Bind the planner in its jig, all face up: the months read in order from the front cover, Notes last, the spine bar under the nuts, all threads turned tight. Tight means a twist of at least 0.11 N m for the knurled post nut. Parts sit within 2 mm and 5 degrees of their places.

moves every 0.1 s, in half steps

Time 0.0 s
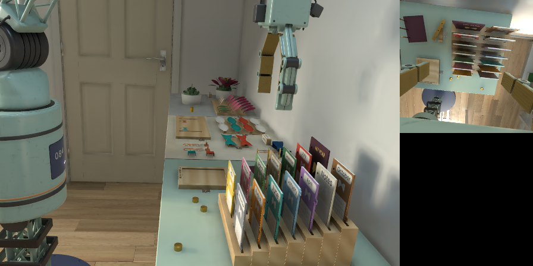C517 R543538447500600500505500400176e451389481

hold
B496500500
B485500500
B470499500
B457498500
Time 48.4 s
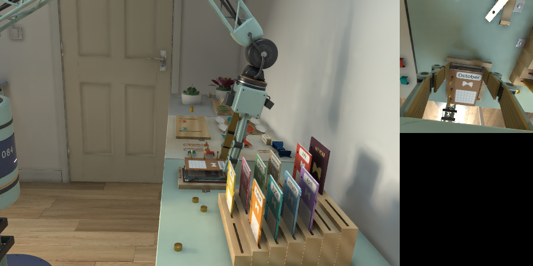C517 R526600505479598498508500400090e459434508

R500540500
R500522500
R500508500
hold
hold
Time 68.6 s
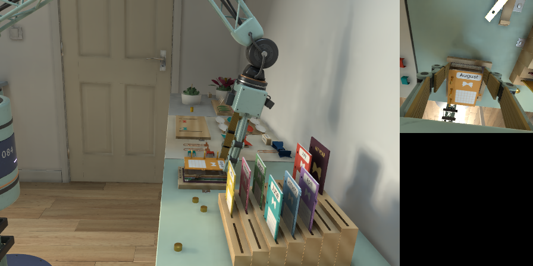C517 R526600505479598498508500400090e459434508

R500530500
R500514500
hold
hold
R500502500500500500513
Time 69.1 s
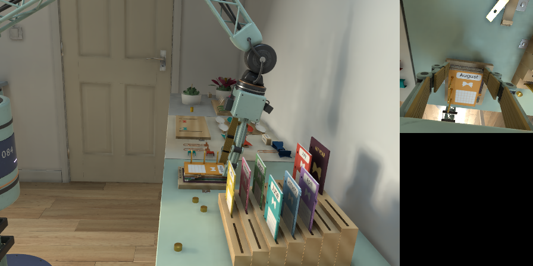C517 R526602505480598498508500400090e460436508

hold
hold
hold
hold
hold
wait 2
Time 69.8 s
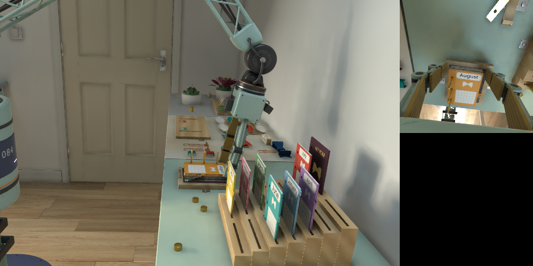C517 R526603505480598498508500400104e460436508

R502464498
R503426495499498496503
R506396489498498486500
R509396480497498478500
R516404471496498470500
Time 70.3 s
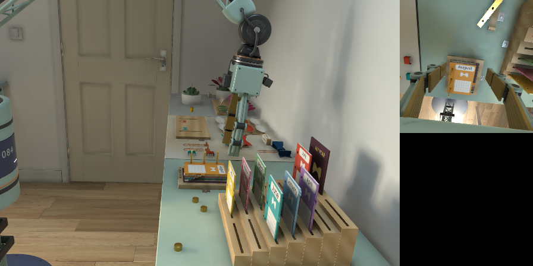C517 R528582502492600496509497400107e450421507

R521412465495498466500
R523422462495498462500
R525428460495498462500
R523432462496498460500
R525436460496498460500
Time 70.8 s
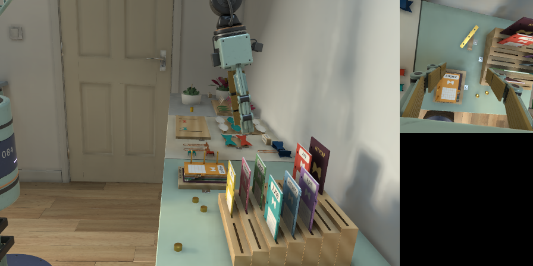C517 R534562492526596493509490401107e430400504

R524442458496498460500
R526448458498496460500
R528454456498496460500
R527456452498498460500
R530468453502498459500
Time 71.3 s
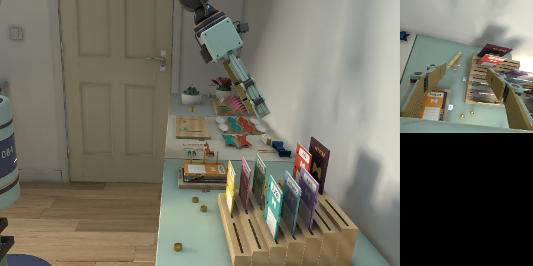C517 R541550480558581492507486401107e417391498

R529474449502496459500
R529482445504496461500
R531492447506496461500
R533506447508496460500
R532518445510496458500
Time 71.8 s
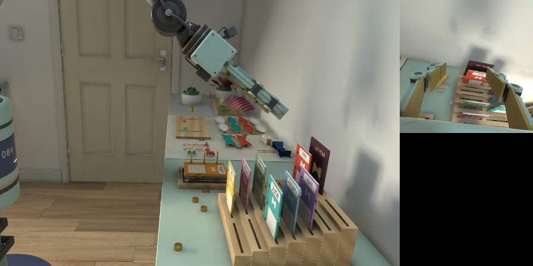C517 R549547467582557499506489401107e421395485

R531528447510496460500
R531538447512496460500
R531546451513496462500
R529554451513496464500
R533560463512496470500
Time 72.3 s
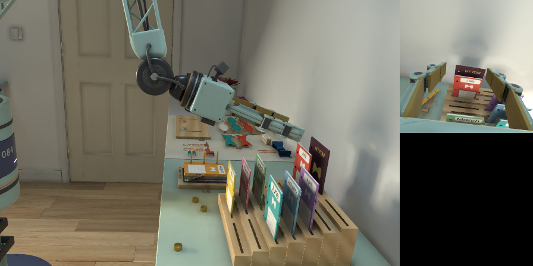C517 R556557454596529506507498400107e438418465

R537564476509496478500
R537556491504498487500
R528540498
R516522502
hold
